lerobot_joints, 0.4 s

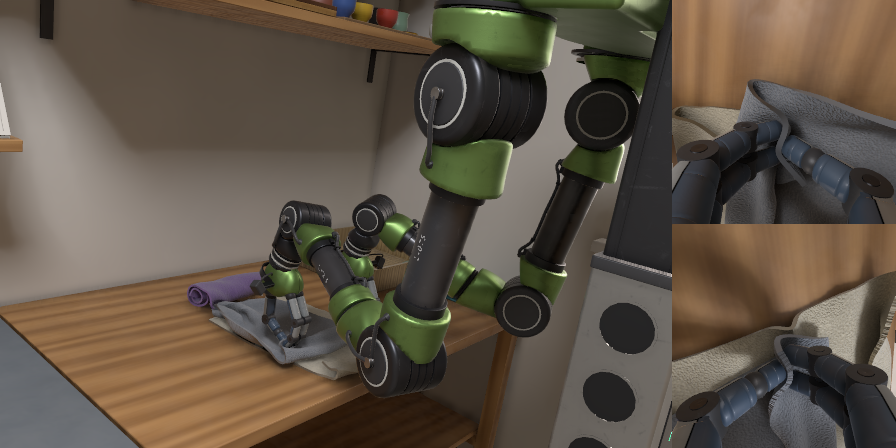R joints -19 3 112 -10 -94 -159, 448 -101 35, -29 0 -96, -96 8 29, 0, tips 0 -6 142, 12 8 145, -12 8 145. L joints -18 4 112 -10 -94 -161, 455 109 35, -28 0 -96, 96 8 -28, 0, tips 0 7 142, 12 -9 145, -12 -9 145. Torso joints 588. Base. Camera -284 892 533, 62 -75 -23, -74 -66 13
{"right_j1.pos": -19.1, "right_j2.pos": 3.0, "right_j3.pos": 112.3, "right_j4.pos": -10.2, "right_j5.pos": -93.9, "right_j6.pos": -159.5, "right_grip.pos": 0, "right_thumb_x.pos": 0.0, "right_thumb_y.pos": -6.1, "right_thumb_z.pos": 142.0, "right_index_x.pos": 11.5, "right_index_y.pos": 7.9, "right_index_z.pos": 145.0, "right_middle_x.pos": -11.5, "right_middle_y.pos": 8.0, "right_middle_z.pos": 145.2, "left_j1.pos": -17.7, "left_j2.pos": 3.6, "left_j3.pos": 111.6, "left_j4.pos": -10.0, "left_j5.pos": -93.6, "left_j6.pos": -160.8, "left_grip.pos": 0, "left_thumb_x.pos": 0.0, "left_thumb_y.pos": 6.7, "left_thumb_z.pos": 141.8, "left_index_x.pos": 11.5, "left_index_y.pos": -9.4, "left_index_z.pos": 144.7, "left_middle_x.pos": -11.5, "left_middle_y.pos": -9.0, "left_middle_z.pos": 144.7, "t1.pos": 587.9, "forward.pos": 0.0, "left.pos": 0.0, "turn_left.pos": 0.0}

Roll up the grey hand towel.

{"right_j1.pos": -19.4, "right_j2.pos": 1.5, "right_j3.pos": 114.0, "right_j4.pos": -11.5, "right_j5.pos": -89.9, "right_j6.pos": -158.7, "right_grip.pos": 21, "right_thumb_x.pos": 0.0, "right_thumb_y.pos": -24.3, "right_thumb_z.pos": 145.1, "right_index_x.pos": 11.5, "right_index_y.pos": 22.5, "right_index_z.pos": 146.1, "right_middle_x.pos": -11.5, "right_middle_y.pos": 22.4, "right_middle_z.pos": 146.3, "left_j1.pos": -18.2, "left_j2.pos": 2.7, "left_j3.pos": 112.8, "left_j4.pos": -11.5, "left_j5.pos": -90.3, "left_j6.pos": -160.3, "left_grip.pos": 22, "left_thumb_x.pos": 0.0, "left_thumb_y.pos": 24.4, "left_thumb_z.pos": 145.9, "left_index_x.pos": 11.5, "left_index_y.pos": -22.8, "left_index_z.pos": 147.0, "left_middle_x.pos": -11.5, "left_middle_y.pos": -23.4, "left_middle_z.pos": 147.0, "t1.pos": 587.9, "forward.pos": 0.0, "left.pos": -0.1, "turn_left.pos": 0.0}
